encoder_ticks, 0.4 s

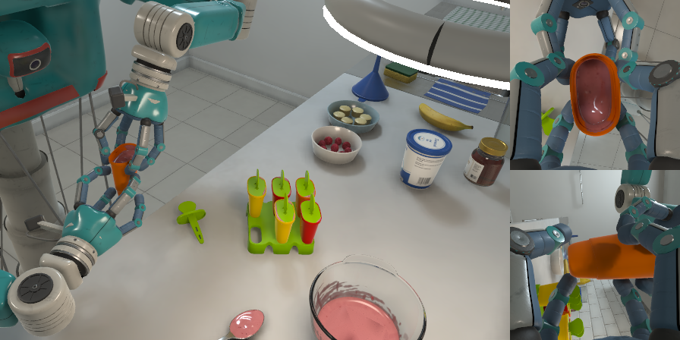R joints 37 26 -36 72 140 -78 -46, 423 -43 139, -33 93 14, 71 15 68, 55, tips 0 -35 123, 34 0 123, 0 34 123, -34 0 123. L joints 77 32 -60 99 -91 73 -37, 420 -28 181, -2 -47 -88, -45 -78 43, 41, tips 0 27 123, 28 0 123, 0 -27 123, -23 0 122. Torso joints 537. Camera 889 -396 602, -42 68 -60, 82 56 7
2469,2339,1642,2869,3637,1163,1529,55,0,-35,123,34,0,123,0,34,123,-34,0,123,2919,2410,1366,3178,1014,2882,1624,41,0,27,123,28,0,123,0,-27,123,-23,0,122,537

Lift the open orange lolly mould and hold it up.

2468,2335,1640,2875,3633,1172,1532,56,0,-33,123,33,0,123,0,33,123,-33,0,123,2919,2410,1366,3179,1014,2882,1624,27,0,19,120,13,0,118,0,-13,118,-13,0,118,537
